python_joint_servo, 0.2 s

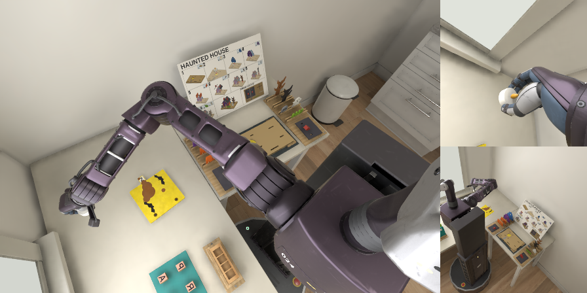R joints -37 94 16 100 50 -53 63, 431 -514 202, -8 -12 -99, 83 -56 0, 31, tips 13 16 105, 20 60 106, 5 60 105, -8 35 47, -18 35 43. Torso joints 741. Base. Camera 278 -106 921, -36 -36 -86, -74 67 3
arm.servo_j([-0.648, 1.648, 0.287, 1.744, 0.874, -0.927, 1.107])
arm.gripper.move(0.031)
arm.move_thumb(0.013, 0.016, 0.105)
arm.move_index(0.020, 0.060, 0.106)
arm.move_middle(0.005, 0.060, 0.105)
arm.move_ring(-0.008, 0.035, 0.047)
arm.move_little(-0.018, 0.035, 0.043)
torso.move(0.741)
base.move(0.000, 0.000, 0.000)

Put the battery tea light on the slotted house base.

arm.servo_j([-0.646, 1.646, 0.288, 1.746, 0.873, -0.930, 1.106])
arm.gripper.move(0.017)
arm.move_thumb(0.015, 0.027, 0.103)
arm.move_index(0.019, 0.053, 0.104)
arm.move_middle(0.005, 0.055, 0.103)
base.move(-0.012, 0.000, -0.087)
